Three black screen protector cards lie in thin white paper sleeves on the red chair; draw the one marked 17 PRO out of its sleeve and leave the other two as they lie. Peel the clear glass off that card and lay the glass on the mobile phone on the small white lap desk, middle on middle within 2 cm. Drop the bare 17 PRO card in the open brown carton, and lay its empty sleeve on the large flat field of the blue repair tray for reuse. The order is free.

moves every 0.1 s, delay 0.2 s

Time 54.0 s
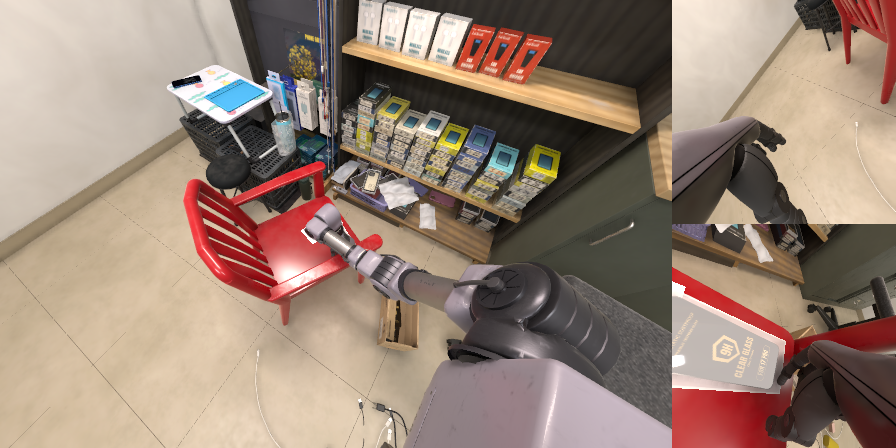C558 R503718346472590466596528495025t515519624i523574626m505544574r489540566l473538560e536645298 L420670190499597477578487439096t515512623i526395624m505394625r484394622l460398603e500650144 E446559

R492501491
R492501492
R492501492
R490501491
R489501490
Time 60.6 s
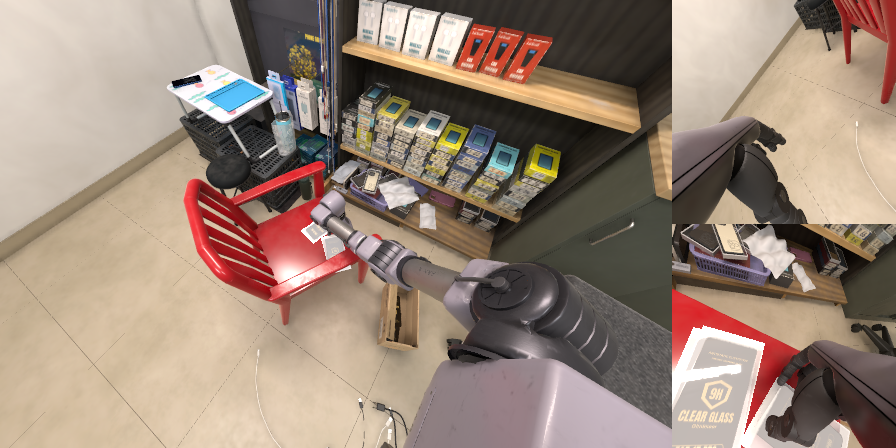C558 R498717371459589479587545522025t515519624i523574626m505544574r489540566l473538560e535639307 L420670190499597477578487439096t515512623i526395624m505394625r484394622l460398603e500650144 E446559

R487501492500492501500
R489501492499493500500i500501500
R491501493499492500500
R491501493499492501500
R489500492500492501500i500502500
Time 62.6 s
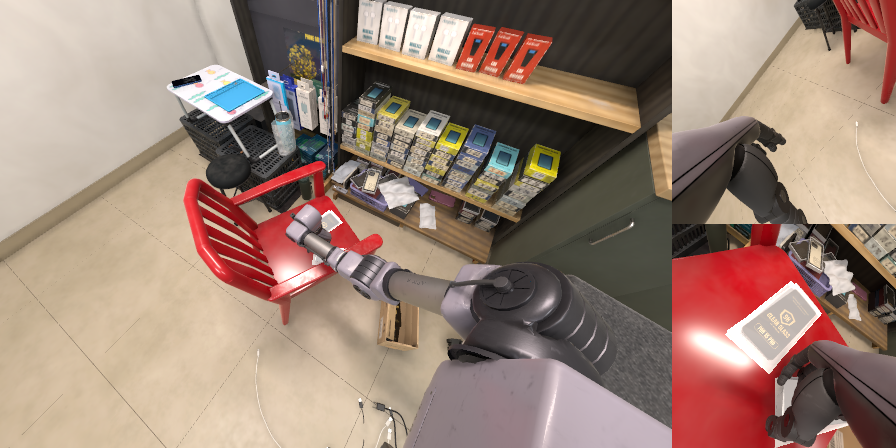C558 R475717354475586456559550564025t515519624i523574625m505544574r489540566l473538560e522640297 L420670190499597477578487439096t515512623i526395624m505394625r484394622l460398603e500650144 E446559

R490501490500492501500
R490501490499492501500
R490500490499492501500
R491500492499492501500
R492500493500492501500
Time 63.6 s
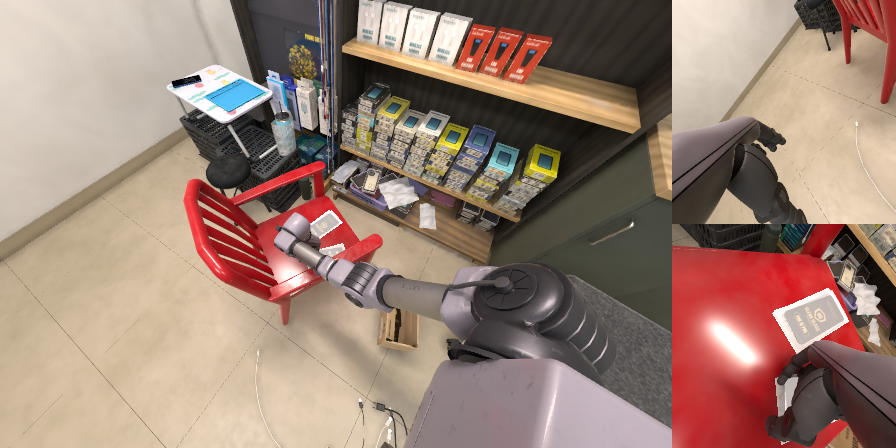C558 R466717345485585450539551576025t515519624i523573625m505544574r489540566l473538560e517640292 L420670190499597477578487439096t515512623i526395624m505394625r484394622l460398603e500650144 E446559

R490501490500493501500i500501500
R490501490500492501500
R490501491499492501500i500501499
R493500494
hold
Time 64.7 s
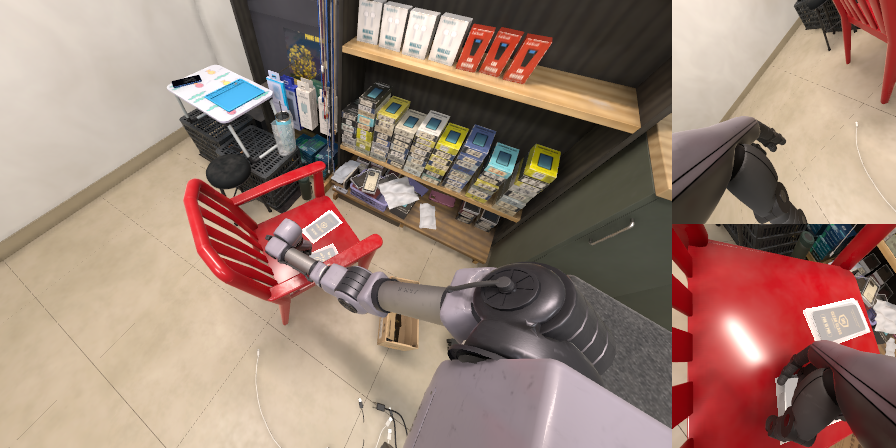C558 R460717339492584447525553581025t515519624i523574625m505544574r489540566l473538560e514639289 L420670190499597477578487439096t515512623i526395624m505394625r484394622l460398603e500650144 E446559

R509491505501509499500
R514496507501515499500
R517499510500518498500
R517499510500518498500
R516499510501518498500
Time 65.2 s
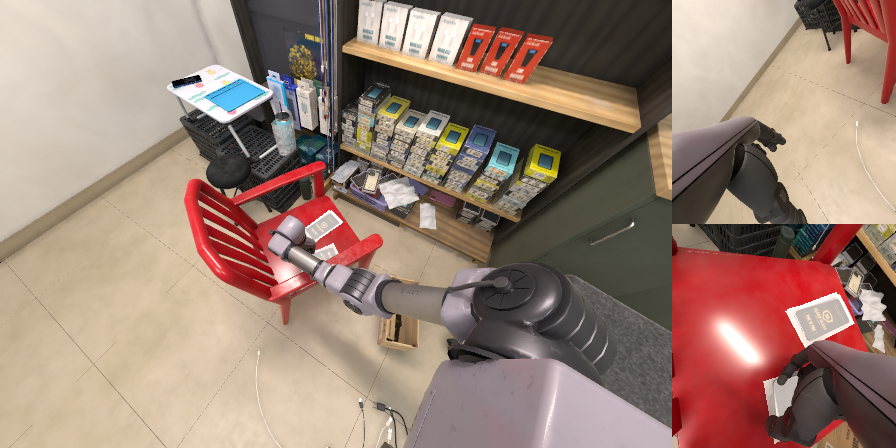C558 R465714343483585451543552574025t515519624i523574625m505544574r489540566l473538560e518641289 L420670190499597477578487439096t515512623i526395624m505394625r484394622l460398603e500650144 E446559

R515499509501518498500
R516500509501518499500
R517500509501518499500
R517499510501518498500
R516499510501518498500
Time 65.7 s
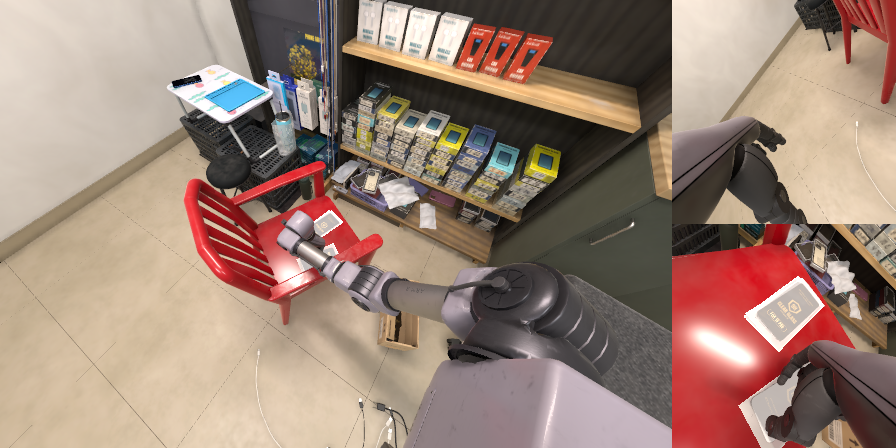C558 R472714347471587459564549559025t515519624i523574625m505544574r489540566l473538560e524643291 L420670190499597477578487439096t515512623i526395624m505394625r484394622l460398603e500650144 E446559

R515499509501518498500
R515500509500518498500
R516499509500518498500
R515500509501518499500
R511504507501517499500
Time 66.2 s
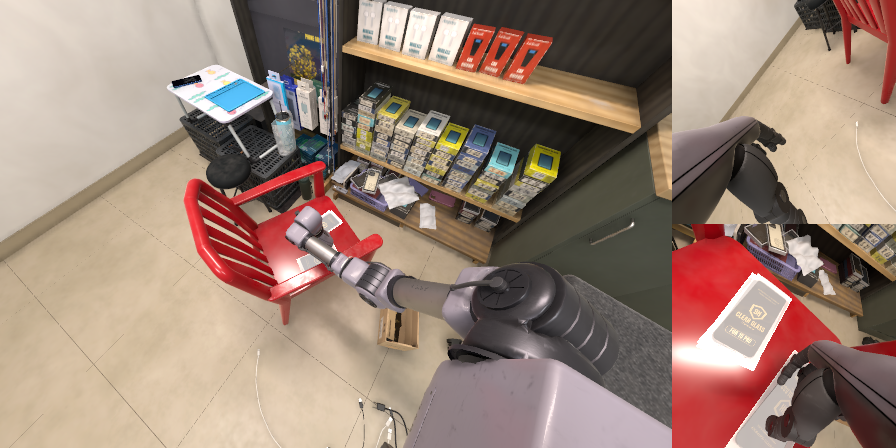C558 R480714353463588471581546536025t515519624i523574625m505544574r489540566l473538560e528644294 L420670190499597477578487439096t515512623i526395624m505394625r484394622l460398603e500650144 E446559

R505508504501514499500
R500506501500508499500
R499502499500503499500
R499500500
hold
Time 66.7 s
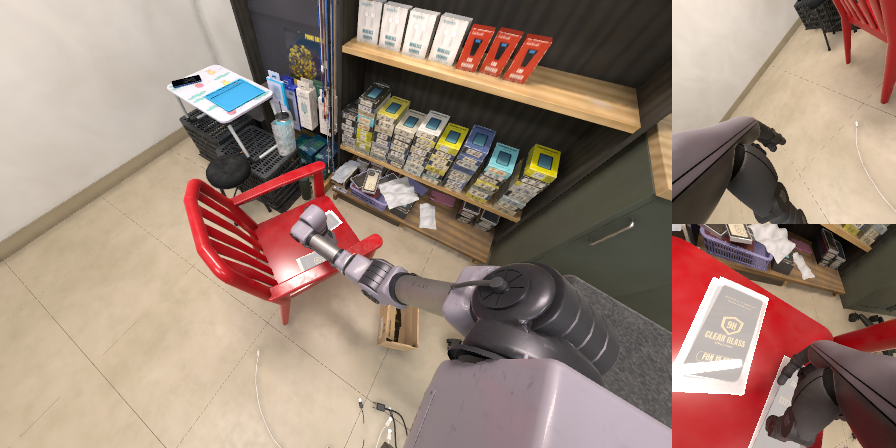C558 R482716355459589480587545519025t515519624i523574625m505544574r489540566l473538560e529644296 L420670190499597477578487439096t515512623i526395624m505394625r484394622l460398603e500650144 E446559

R501500500500500500500
hold
R500500500
hold
R499502501
R499503501
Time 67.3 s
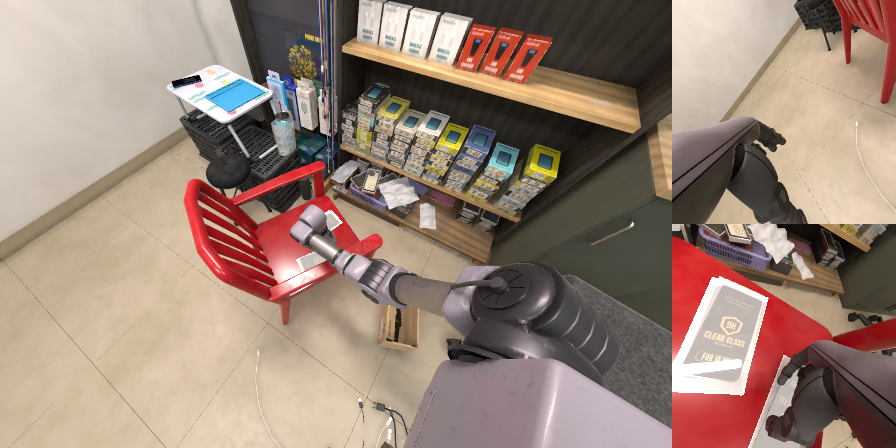C558 R483716355459589480587544519025t515519624i523574625m505544574r489540566l473538560e529644295 L420670190499597477578487439096t515512623i526395624m505394625r484394622l460398603e500650144 E446559

R499503501
R500502501
R500502500
hold
R500502500
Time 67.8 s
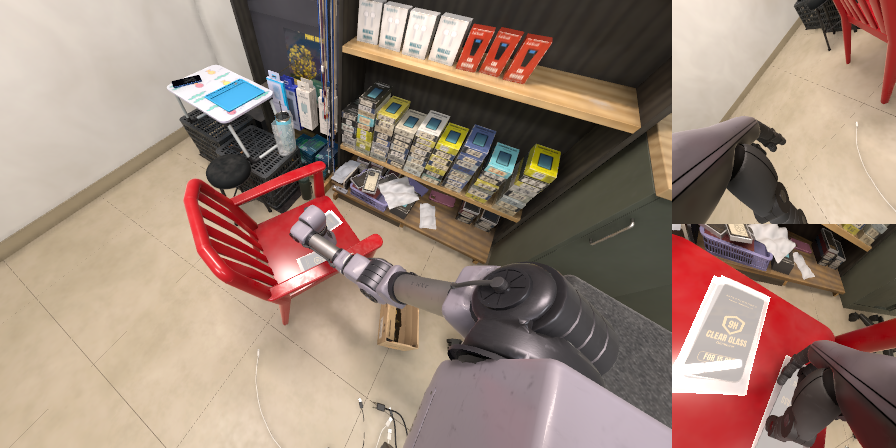C558 R482717355459589480587544520025t515519624i523574625m505544574r489540566l473538560e528643296 L420670190499597477578487439096t515512623i526395624m505394625r484394622l460398603e500650144 E446559

R500502500
R500502500
hold
R500502500i500500501
hold
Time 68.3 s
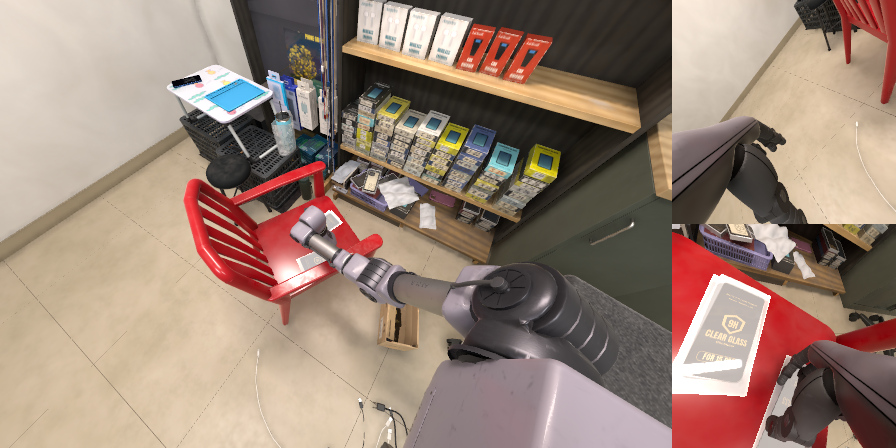C558 R482718355459589480588544520025t515519624i523573625m505544574r489540566l473538560e528643296 L420670190499597477578487439096t515512623i526395624m505394625r484394622l460398603e500650144 E446559

R500500500
R500500499
Ri500503500
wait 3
Ri500503500
hold
R500500499499501500500i500503501
hold
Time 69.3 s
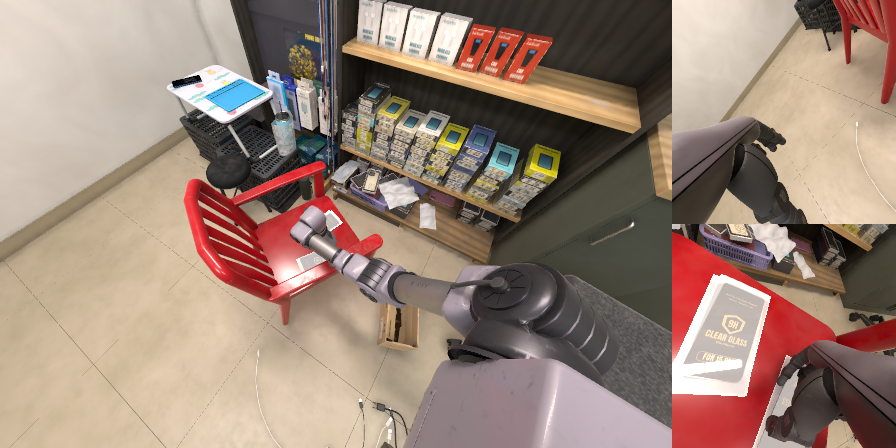C558 R482718355459589480587544520025t515519624i523573625m505544574r489540566l473538560e528643296 L420670190499597477578487439096t515512623i526395624m505394625r484394622l460398603e500650144 E446559

R504501501499498500500
R508501503499494501500
R512501505499492501500
R513501507500491501500
R514501508500490501500i500504500
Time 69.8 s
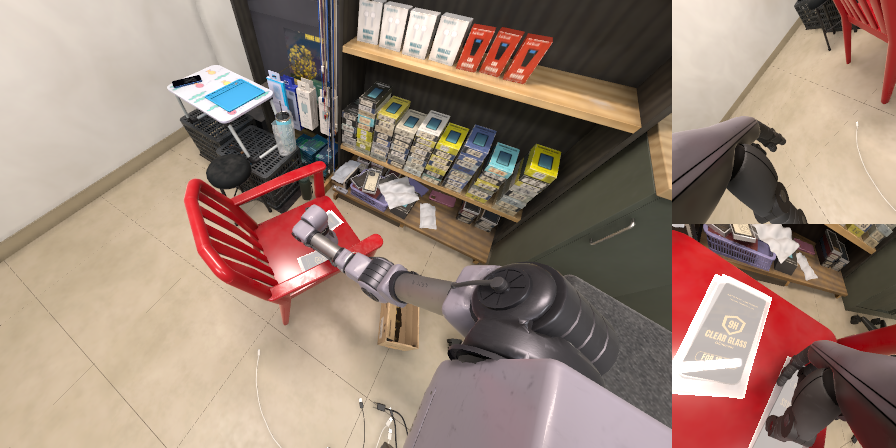C558 R485718356460588475585545525024t515519624i523572626m505544574r489540566l473538560e530643297 L420670190499597477578487439096t515512623i526395624m505394625r484394622l460398603e500650144 E446559

R513501507500490501500
R513501506499490501500i500505500
R513501507499491501500
R513500507499491501500
R513500507500490501500i501506501
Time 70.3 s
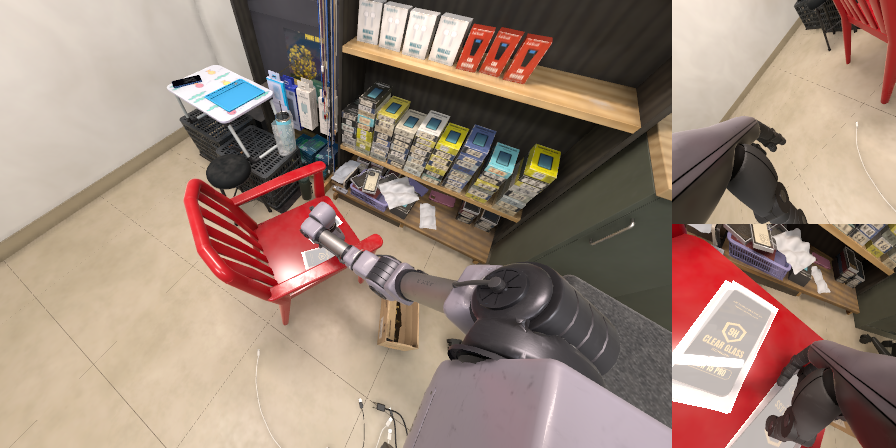C558 R491718359463588469580547538024t515519624i523572625m505544574r489540566l473538560e535644299 L420670190499597477578487439096t515512623i526395624m505394625r484394622l460398603e500650144 E446559

R513501507500490501500
R512501507499490501500
R514501507499491500500
R514501507499491500500
R513501507500491501500
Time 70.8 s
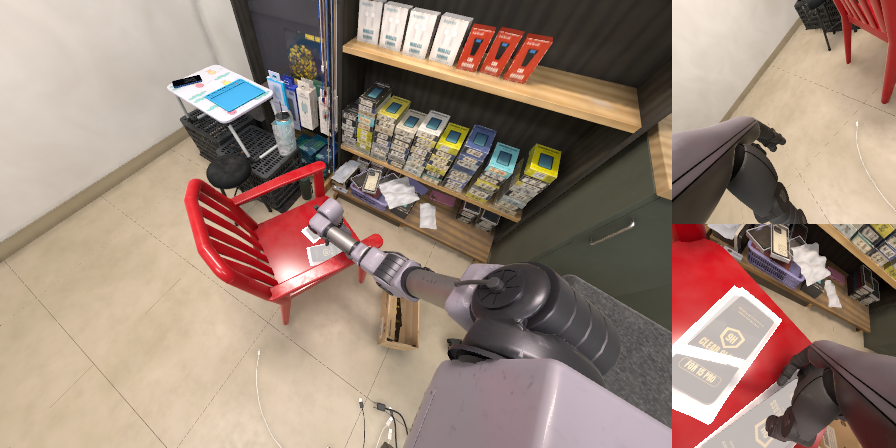C558 R498717363469587462571548551024t515519624i523573626m505544574r489540566l473538560e540644301 L420670190499597477578487439096t515512623i526395624m505394625r484394622l460398603e500650144 E446559

R512501507500490501500
R513501506499490501500
R513501506499491501500i501506500
R510501506499493501500
R505501503
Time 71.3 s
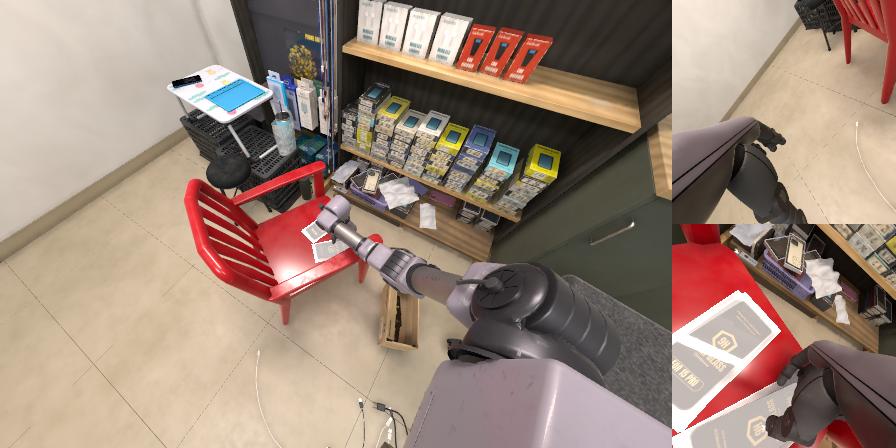C558 R504717367474586456561550562025t515519624i523573625m505544574r489540566l473538560e545644304 L420670190499597477578487439096t515512623i526395624m505394625r484394622l460398603e500650144 E446559

R501501500500499500500
Ri500506501
hold
hold
R502501500500499500500i500505501
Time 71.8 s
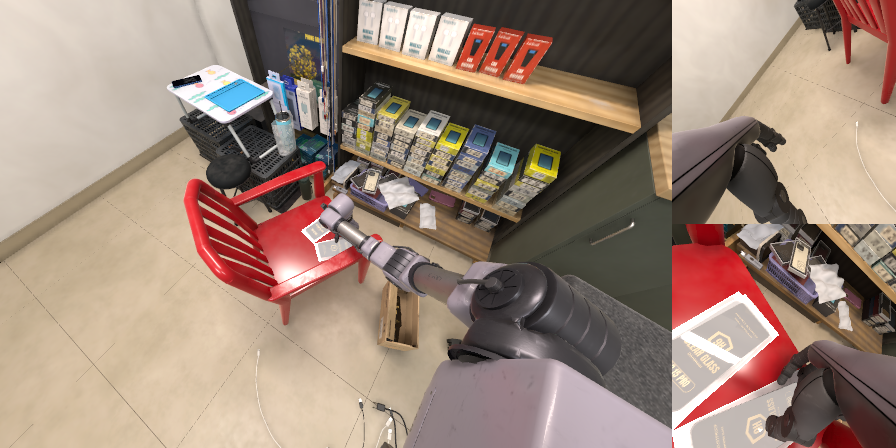C558 R505717367475586456559550563025t515519624i523574625m505544574r489540566l473538560e546644304 L420670190499597477578487439096t515512623i526395624m505394625r484394622l460398603e500650144 E446559

R506501502499496501500
R510501504499494501500
R512502505499494500500
R512502504500493500500
R511501504500493501500i500505501
R511501504499494501500
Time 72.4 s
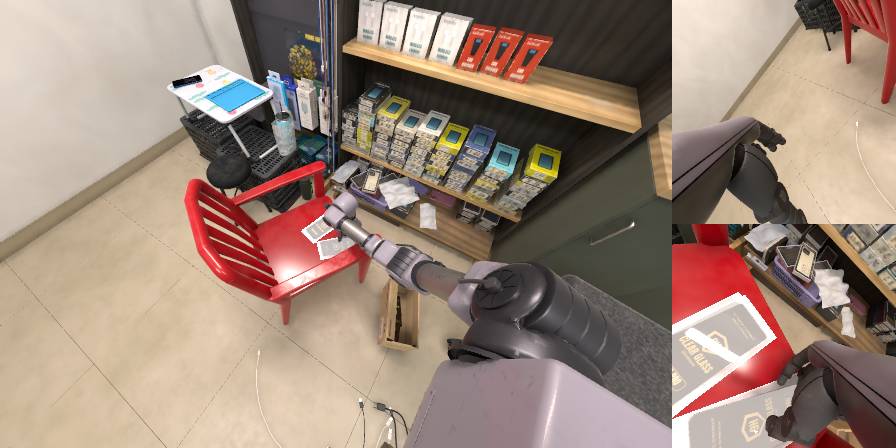C558 R509717369478586453553551568025t515519624i523573626m505544574r489540566l473538560e549643305 L420670190499597477578487439096t515512623i526395624m505394625r484394622l460398603e500650144 E446559

R511501504499494500500
R510502504499494500500
R510502504499494501500
R511501504500494501500
R512501504500493500500
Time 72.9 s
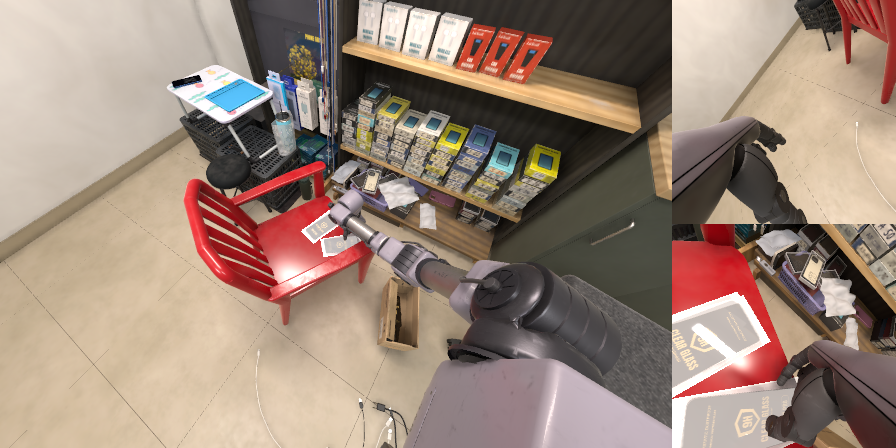C558 R514717371482585450544552573024t515519624i523573626m505544574r489540566l473538560e553643307 L420670190499597477578487439096t515512623i526395624m505394625r484394622l460398603e500650144 E446559

R509502502499495500500
hold
hold
R501501499500500500500
Ri501506500
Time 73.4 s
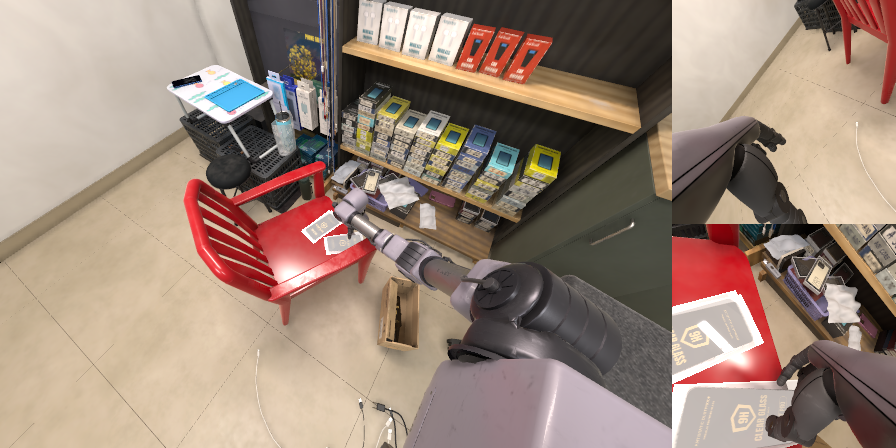C558 R517717372485585449539553576024t515519624i523573626m505544574r489540566l473538560e555642308 L420670190499597477578487439096t515512623i526395624m505394625r484394622l460398603e500650144 E446559

hold
hold
R500495500
R500488500499502500500i500503500
R503489500497508500500t500501500i500499500
R505495501495514501500i500498500
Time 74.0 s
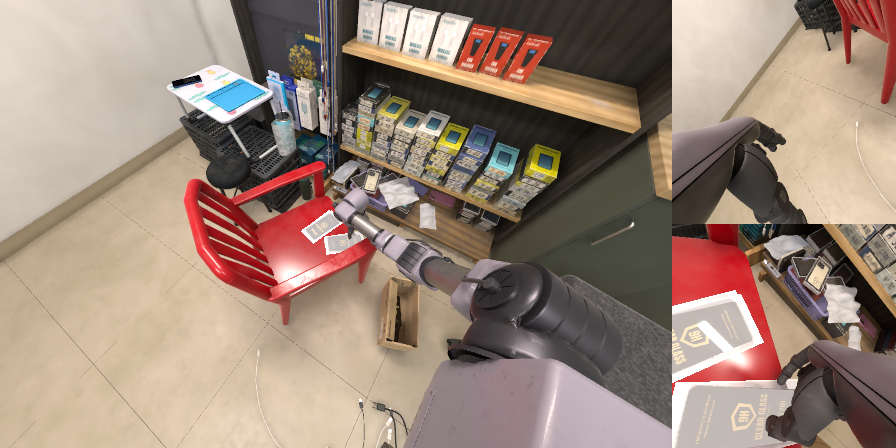C558 R518715372485585449539553575027t515519624i523578626m505544574r489540566l473538560e556642309 L420670190499597477578487439096t515512623i526395624m505394625r484394622l460398603e500650144 E446559

R506498502494518501500
R507498502493519501500t500506499i499495499m500499499r500500499l500500499
R507499501493519501500t500501500i500498500m500499500r500500501
R507499501493519501500t500501500i500498500r500500501
R507499500494518500500t500505499i499494499m500500499r500500499l500500499
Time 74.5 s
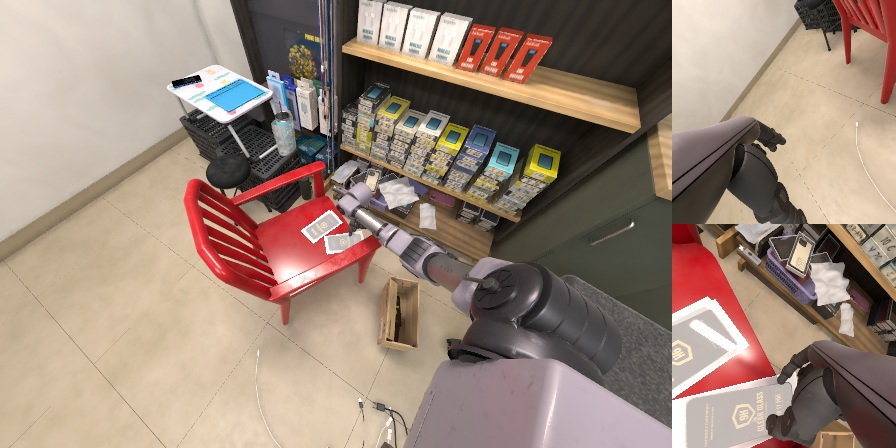C558 R520713373468579447558560555020t515523624i523573625m505543574r489540566l473538559e558639312 L420670190499597477578487439096t515512623i526395624m505394625r484394622l460398603e500650144 E446559

R507499500494518500500t500499500i500499500m500501500r500500499l500500501
R507499500493518501500l500500501
R507499500493518501500i500502501m500500501r500500501
R507499501494519501500
R507499500494519501500t500500501i500499500
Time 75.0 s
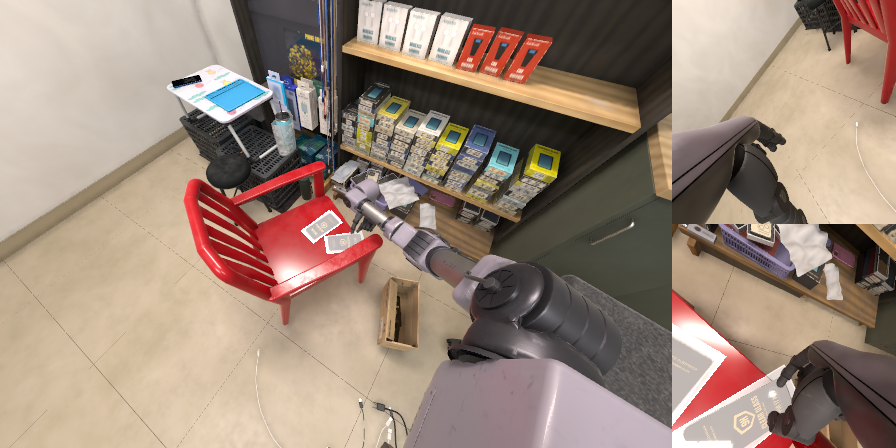C558 R523712373451572452571566526021t515522624i523572626m505544574r489540566l473538560e561637316 L420670190499597477578487439096t515512623i526395624m505394625r484394622l460398603e500650144 E446559

R507499499493518501500
R507499500493518500500t500501500
R506499500493519500500
R506499500494518501500i500499500
R507499499494517503500
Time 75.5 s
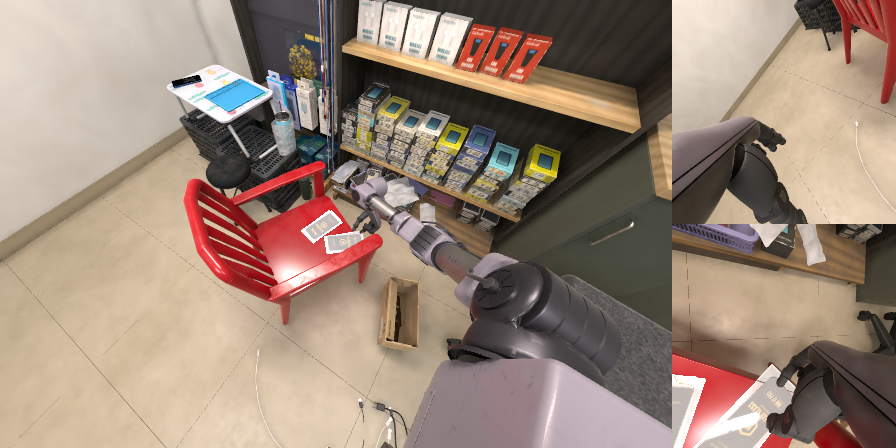C558 R525712373436567463574567494020t515522624i523571626m505544574r489540566l473538560e565634318 L420670190499597477578487439096t515512623i526395624m505394625r484394622l460398603e500650144 E446559

R508499498494516505500t500502500i500498500
R510500496495515509500t500503500i500497500
R511501494497512513500t500509498i499491498m500500498r500500498l500500498
R512502494498511516500t500502500i500498500m500500499r500499500l500500499
R512502494498511517500t501504499i500496499r500500499
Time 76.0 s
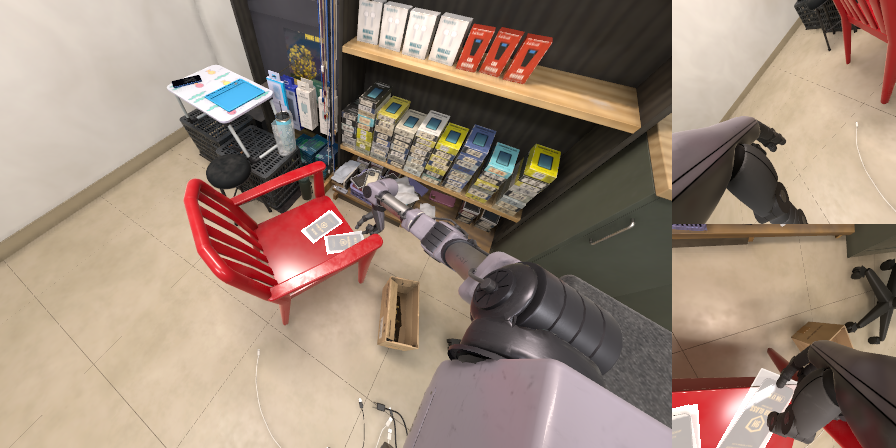C558 R528711373422558476562572470016t515525624i522568626m505543574r489540566l473538560e577632318 L420670190499597477578487439096t515512623i526395624m505394625r484394622l460398603e500650144 E446559

R511502494499511517500t501510498i499490497m500500498r500500498l500500499
R510502493499510517500t500500501i500499501m500500501r500500501l500500501
R510502492498510517500t499497501i500503501r500500501
R510501493498510515500t500505499i500496499m500500499r500501500l500500499
R507501496499507510500t500499500i500502500m500500501r500500501l500500501
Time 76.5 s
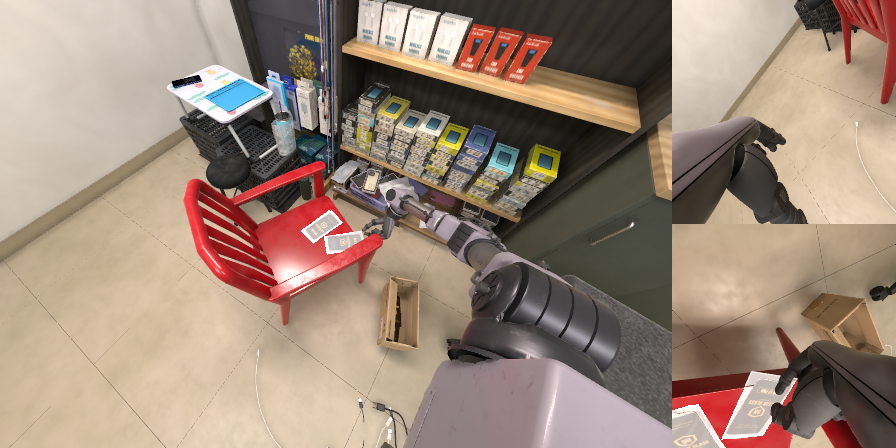C558 R533711370405529493529586457008t515530624i522562625m505543574r489540566l473538559e590628316 L420670190499597477578487439096t515512623i526395624m505394625r484394622l460398603e500650144 E446559

Ri500503501m500500501r500500501l500500501
hold
hold
hold
hold
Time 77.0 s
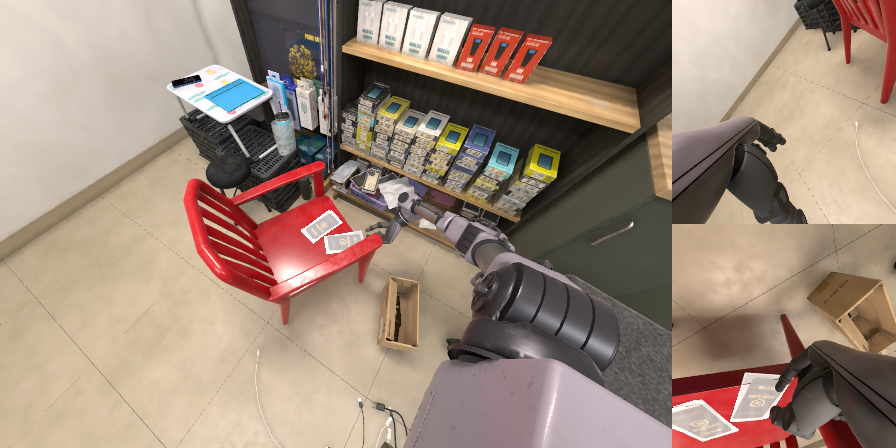C558 R535711369402520499519587455009t515529624i522564625m505543574r489540566l473538560e592628316 L420670190499597477578487439096t515512623i526395624m505394625r484394622l460398603e500650144 E446559

hold
hold
R500500500
hold
hold
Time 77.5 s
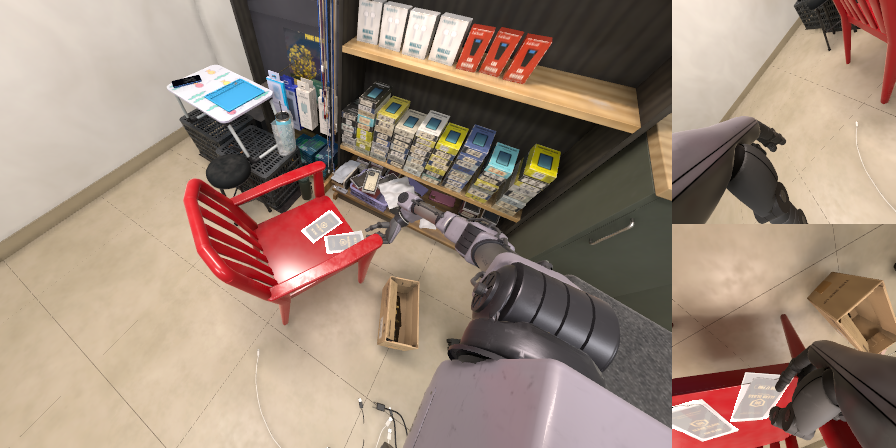C558 R535711369402520499519587455009t515529624i522564625m505543574r489540566l473538560e592628316 L420670190499597477578487439096t515512623i526395624m505394625r484394622l460398603e500650144 E446559

R500501500
R500505500e500505500 L500505500e500505500
R500513500e501513500 L500513500e500513500
R500521499e500521500 L500522500e501520500
R500525499e497524500 L500525500e501522500
R500524500e498523500 L500523500e501522500
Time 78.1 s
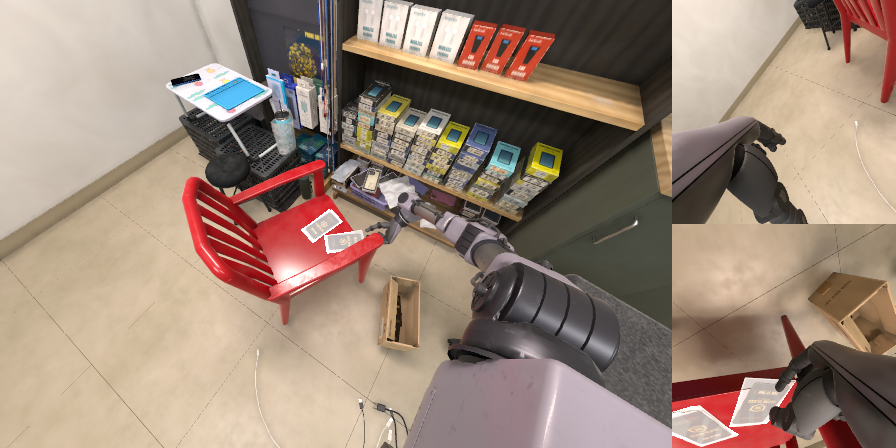C558 R535712369402521499519587455009t515529624i522564625m505543574r489540566l473538560e591628316 L420670190499597477578487439096t515512623i526395624m505394625r484394622l460398603e501650144 E446559

R500518501e503520500 L500518500e498522500
R500509501e505511500 L500509500e498514500
hold
hold
hold
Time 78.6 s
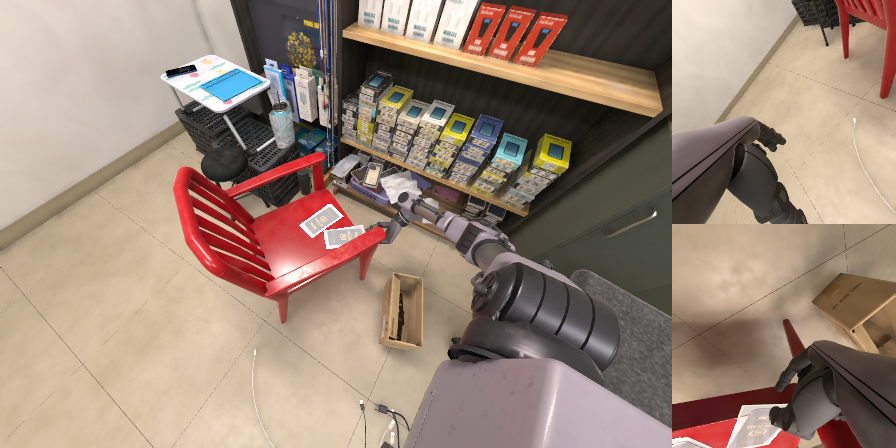C558 R535711369402521499519587455009t515529624i522564625m505543574r489540566l473538560e592627316 L420669190499597477578487439096t515512623i526395624m505394625r484394622l460398603e500650144 E446559

hold
R496501500
R493501500
R492500500t500507499i499493498m500500499r500500499l500500499
R492500500t500500501i500499500m500500501r500500499l500500499
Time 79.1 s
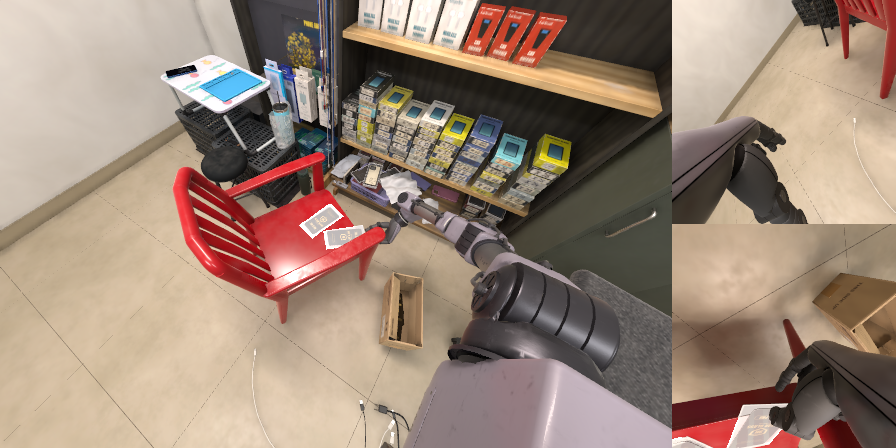C558 R534711369402521499519587455009t515529624i522564625m505543574r489540566l473538560e591628316 L420670190499597477578487439096t515512623i526395624m505394625r484394622l460398603e500650144 E446559

R493500500t500500501m500500501l500500499
R494500499t501507498i500494498m500500499r500500499l500500499
R497500499t500501500i500500501m500500499r500500501l500500501
R499501500t500504499i500498499r500500501l500500501
Rt500508498i499493498m500500497r500500498l500500498
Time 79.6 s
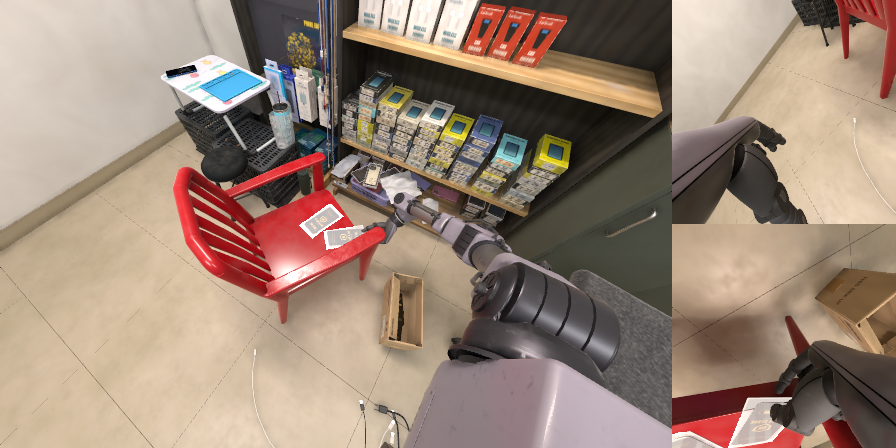C558 R531711369402520499519587455000t516535623i521558624m505544574r489540565l473538559e590629315 L420670190499597477578487439096t515512623i526395624m505394625r484394622l460398603e500650144 E446559

Rt499498501i500502501m500500501r500500501l500500501
Rr500500501l500500501
Rt500493502m500500502
Rt500497500
Rt500504500i499496500
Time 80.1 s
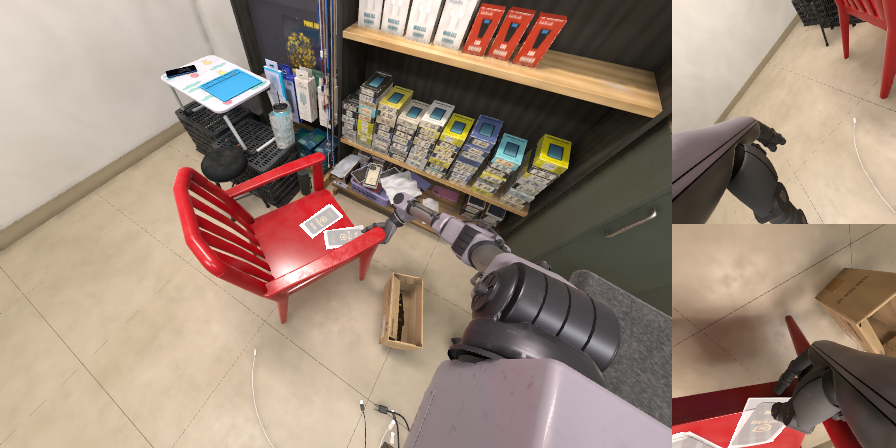C558 R531711369402520499519587455005t515532625i522561626m505543574r489540566l473538560e590629315 L420670190499597477578487439096t515512623i526395624m505394625r484394622l460398603e500650144 E446559

Rt500507500i499494500
Ri499493500
Rt500506500i499493500
Rt500506500i499493499
Rt500507499i499493498
Rt501508499
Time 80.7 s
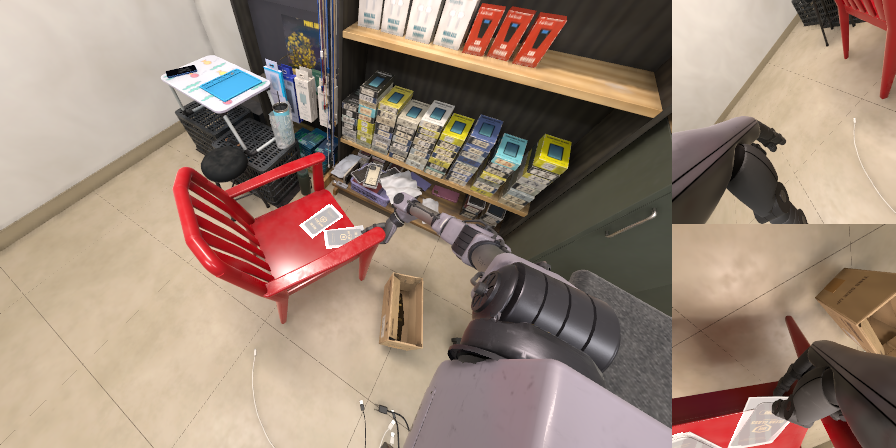C558 R531711369402520499519587455000t514538625i521553626m505543574r489540566l473538560e590629315 L420670190499597477578487439096t515512623i526395624m505394625r484394622l460398603e500650144 E446559

Rt501506498r500500499
Rm500500498r500500498l500500499
Rt501506498l500500498
Rm500500498r500500498
R500499499
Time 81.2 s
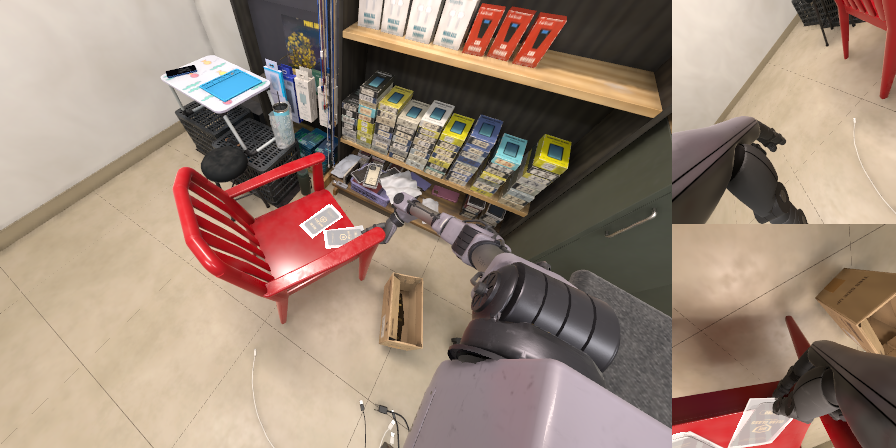C558 R531711369402520499519587455000t514539625i521551626m505543573r489540565l473538559e590629315 L420670190499597477578487439096t515512623i526395624m505394625r484394622l460398603e500650144 E446559

R500497499500499500500m500500499
R500495500
R500493502501499499500
R499491503501499499500
R499489503500498499500
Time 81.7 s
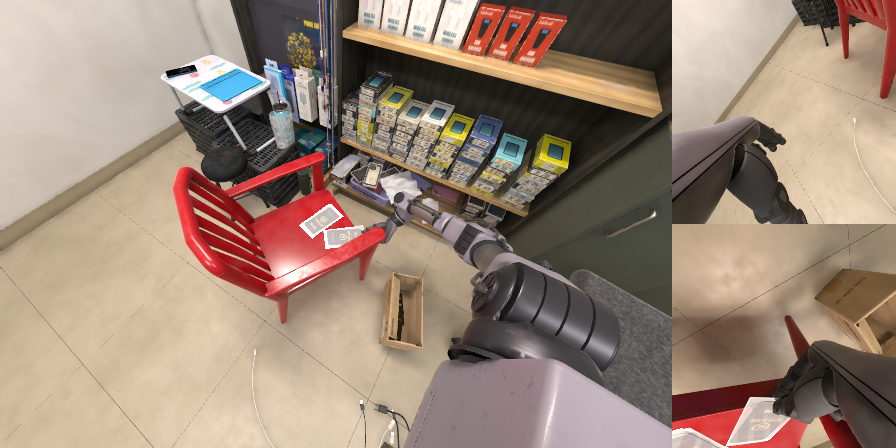C558 R531710369402521498520587456000t514539625i521552626m505544572r489540563l473538558e591628316 L420670190499597477578487439096t515512623i526395624m505394625r484394622l460398603e500650144 E446559

R499487504500497499500
R498486505500496498500
R496485505501496497500
R495483505501496496500
R495483505502497494500
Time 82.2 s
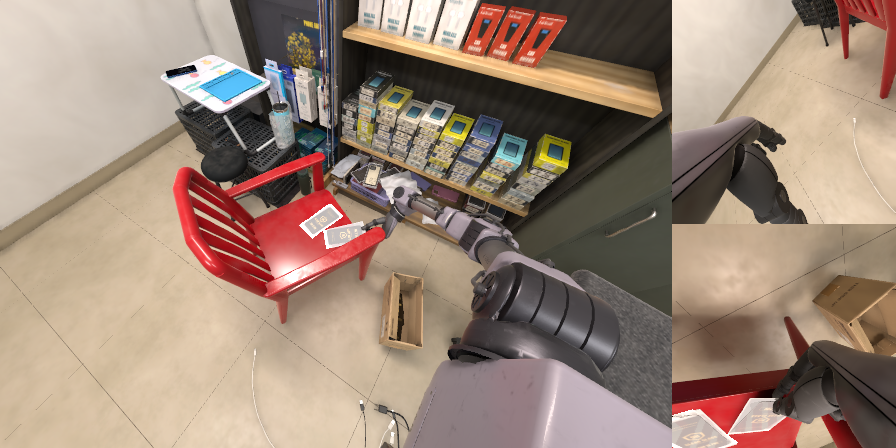C558 R530703371403524493525587458000t514539625i521552626m505543572r489540563l473538558e594624318 L420670190499597477578487439096t515512623i526395624m505394625r484394622l460398603e500650144 E446559

R495482505502497493500
R494482504502496492500
R492482504503496490500
R493486503503497491500
R496492501
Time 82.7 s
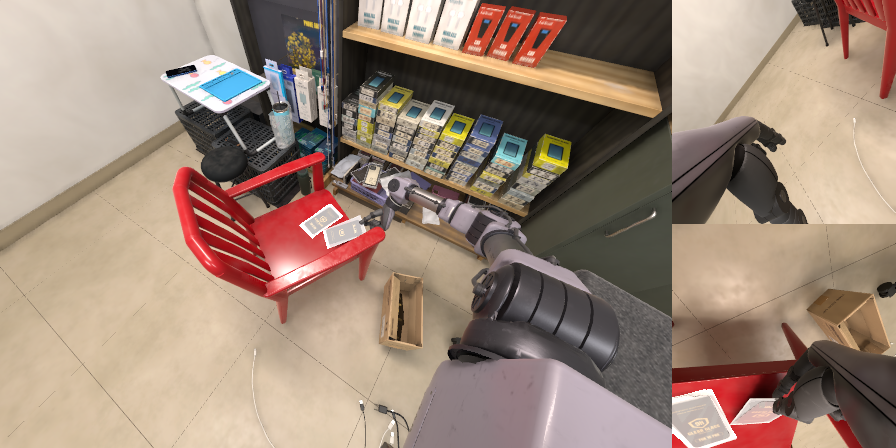C558 R527695373408538488539584463000t514539625i521552626m505543572r489540563l473538558e596620320 L420670190499597477578487439096t515512623i526395624m505394625r484394622l460398603e500650144 E446559

R499498500
hold
hold
hold
R499501500e497501499 L500497500e500497500
